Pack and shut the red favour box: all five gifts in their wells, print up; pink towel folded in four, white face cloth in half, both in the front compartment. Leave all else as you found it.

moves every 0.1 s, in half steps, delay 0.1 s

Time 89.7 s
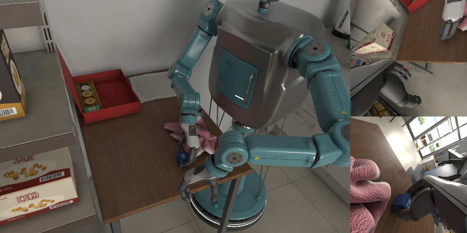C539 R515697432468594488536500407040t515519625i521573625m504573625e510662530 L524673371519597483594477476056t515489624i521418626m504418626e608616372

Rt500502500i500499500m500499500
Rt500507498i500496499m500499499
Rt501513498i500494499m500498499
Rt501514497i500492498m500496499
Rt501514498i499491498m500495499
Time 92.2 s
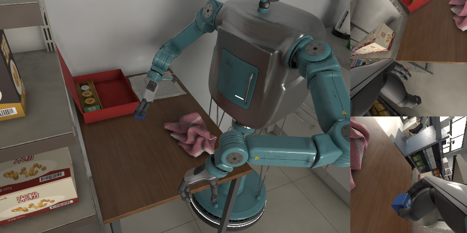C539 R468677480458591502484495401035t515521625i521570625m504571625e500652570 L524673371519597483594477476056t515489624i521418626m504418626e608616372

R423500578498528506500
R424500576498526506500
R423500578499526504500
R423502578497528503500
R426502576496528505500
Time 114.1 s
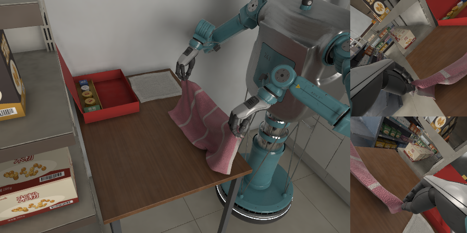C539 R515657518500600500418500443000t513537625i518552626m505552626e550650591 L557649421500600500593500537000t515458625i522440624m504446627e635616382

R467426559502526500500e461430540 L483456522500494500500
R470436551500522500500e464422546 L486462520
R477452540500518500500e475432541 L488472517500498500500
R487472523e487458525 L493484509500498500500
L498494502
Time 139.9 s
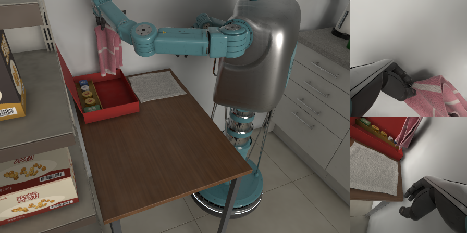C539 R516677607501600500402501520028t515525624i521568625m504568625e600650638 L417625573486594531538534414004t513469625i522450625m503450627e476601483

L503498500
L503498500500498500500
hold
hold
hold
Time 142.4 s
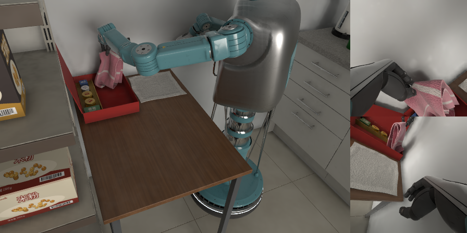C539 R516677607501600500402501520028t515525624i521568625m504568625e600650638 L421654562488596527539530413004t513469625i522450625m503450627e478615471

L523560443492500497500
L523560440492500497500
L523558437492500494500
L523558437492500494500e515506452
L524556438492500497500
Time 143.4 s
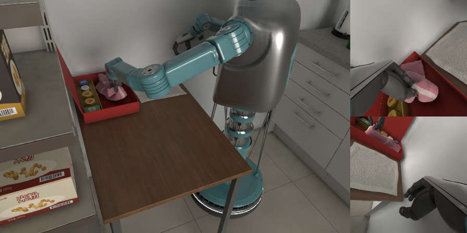C539 R516677607501600500402501520028t515525624i521568625m504568625e600650638 L434685530494599513540514410004t513470625i521451625m503450627e486622447

L518546450492500497500
L518540452492500497500
L515532458494500497500
L511524465496500498500
L506514480
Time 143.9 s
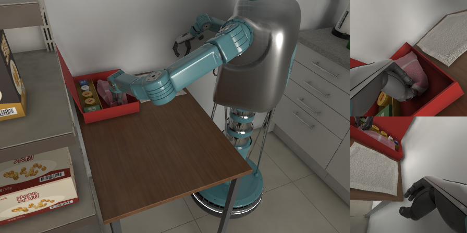C539 R516677607501600500402501520028t515525624i521568625m504568625e600650638 L438695518497600508541508409004t513470625i521451625m503451627e490624441

Lt504475492
hold
L502504496
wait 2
L495488510
L488468522501500499500
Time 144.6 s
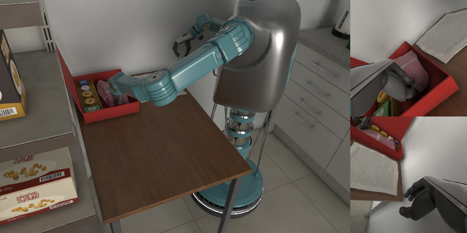C539 R516677607501600500402501520028t515525624i521568625m504568625e600650638 L439696516497600507541508409005t513471625i521451625m503451627e491624439

L483448538504500502500
L479434548506500503500e481480521
L476428553506502503500e478478526
L474428554507500502500
L472426557508500503500
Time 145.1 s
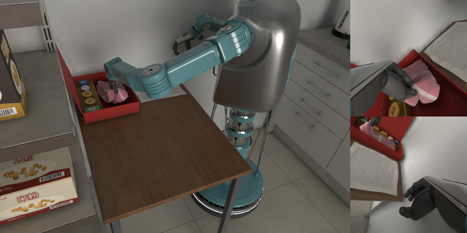C539 R516677607501600500402501520028t515525624i521568625m504568625e600650638 L434681527495599511540512409004t513470625i521451625m503451627e487620444

L469422560508500503500
L467422561508500503500
L466422563510500505500
L466422563508500506500
L466422563508500506500
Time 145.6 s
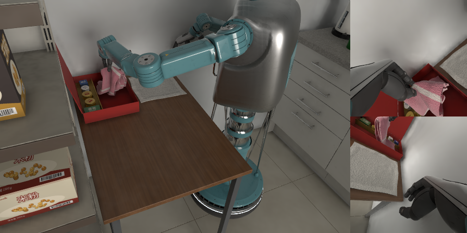C539 R516677607501600500402501520028t515525624i521568625m504568625e600650638 L425661544492598519540520410004t513470625i521451625m503451627e481616455

L467424561510500505500e482470556
L469424557510500505500
L469426552507500504500
L472428549507500504500
L473430547508500503500
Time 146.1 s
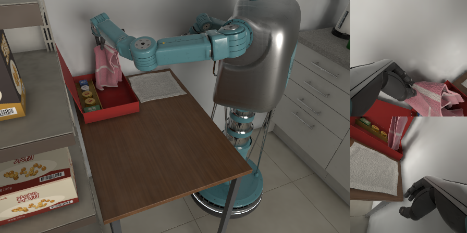C539 R516677607501600500402501520028t515525624i521568625m504568625e600650638 L416640559489596525538528412004t513470625i521451625m503450627e477609470

L475432543507500502500
L478442538506498503500
L482454531
L490474515503500503500
L496490504
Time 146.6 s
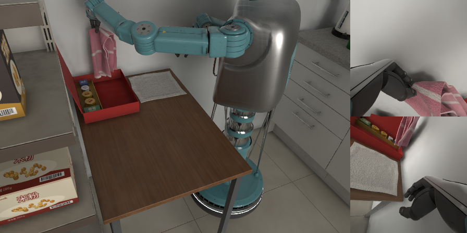C539 R516677607501600500402501520028t515525624i521568625m504568625e600650638 L411625569487595530538533414004t513470625i521451625m503450627e476601485

hold
hold
hold
hold
L500500500
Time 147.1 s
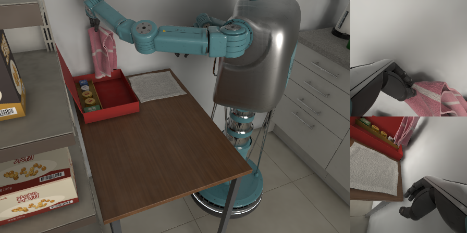C539 R516677607501600500402501520028t515525624i521568625m504568625e600650638 L410625569486594530538533414004t513470625i521451625m503450627e476601486

hold
hold
hold
hold
hold
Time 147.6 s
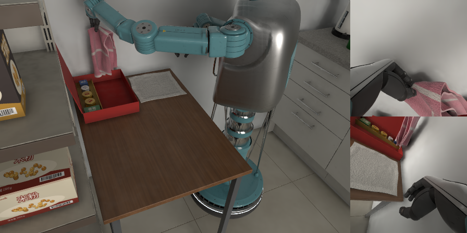C539 R516677607501600500402501520028t515525624i521568625m504568625e600650638 L410625569486594530538533414004t513470625i521451625m503450627e476601486

hold
hold
hold
hold
hold
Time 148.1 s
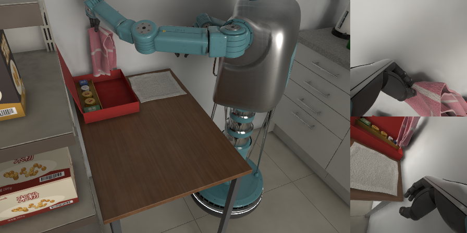C539 R516677607501600500402501520028t515525624i521568625m504568625e600650638 L410625569486594530538533414004t513470625i521451625m503450627e476601486

hold
hold
hold
hold
hold
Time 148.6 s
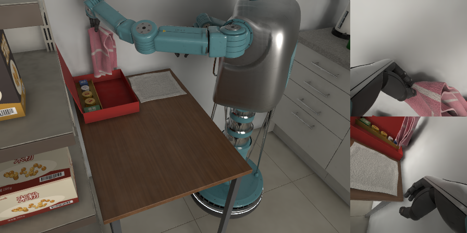C539 R516677607501600500402501520028t515525624i521568625m504568625e600650638 L410625569486594530538533414004t513470625i521451625m503450627e476601486

hold
hold
hold
hold
hold
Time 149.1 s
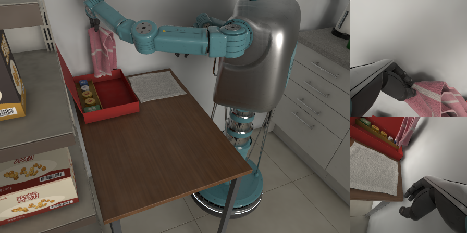C539 R516677607501600500402501520028t515525624i521568625m504568625e600650638 L410625569486594530538533414004t513470625i521451625m503450627e476601486

hold
hold
hold
hold
hold
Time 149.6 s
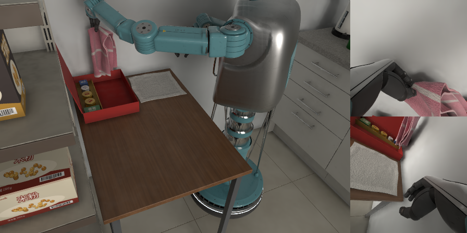C539 R516677607501600500402501520028t515525624i521568625m504568625e600650638 L410625569486594530538533414004t513470625i521451625m503450627e476601486

hold
hold
hold
hold
hold
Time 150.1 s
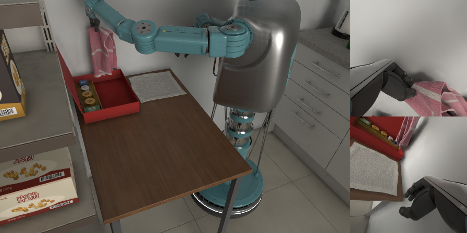C539 R516677607501600500402501520028t515525624i521568625m504568625e600650638 L410625569486594530538533414004t513470625i521451625m503450627e476601486

hold
hold
hold
hold
hold
hold
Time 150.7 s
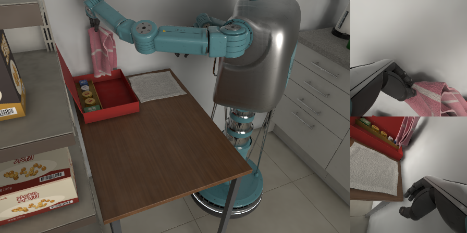C539 R516677607501600500402501520028t515525624i521568625m504568625e600650638 L410625569486594530538533414004t513470625i521451625m503450627e476601486

hold
hold
hold
hold
hold
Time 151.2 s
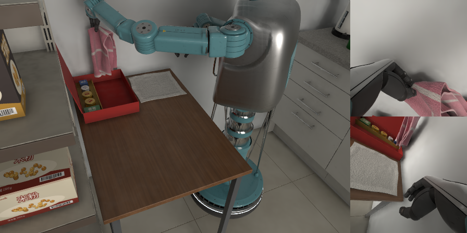C539 R516677607501600500402501520028t515525624i521568625m504568625e600650638 L410625569486594530538533414004t513470625i521451625m503450627e476601486

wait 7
L502500496
L509498480497496497500
L519498459493494496500
L530498439492492494500
L536498425490490493500e501492411
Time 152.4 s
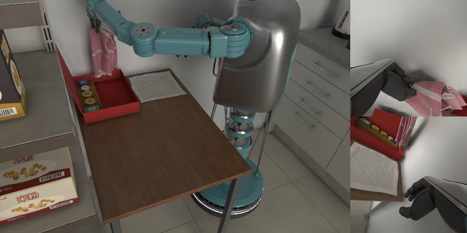C539 R516677607501600500402501520028t515525624i521568625m504568625e600650638 L413625563487595527541530414004t512470625i521451625m503450627e476601481

L539498419487488493500e507484411
L539498419486490491500e511484421
L540500420488490490500
L539498422488488490500
L538496420487488493500
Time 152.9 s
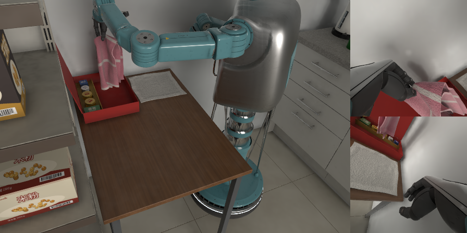C539 R516677607501600500402501520028t515525624i521568625m504568625e600650638 L424625542492598515552517416004t512470625i521452625m503450627e478598458

L539498419487490493500
L540498420486490491500
L537498423486490491500
L531498434489490491500
L524498447492492494500
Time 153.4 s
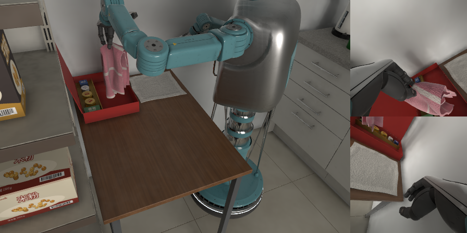C539 R516677607501600500402501520028t515525624i521568625m504568625e600650638 L434625521498600503561504421004t512471625i521452625m503451627e485596441

L514498471
L505500490497500497500
hold
hold
hold
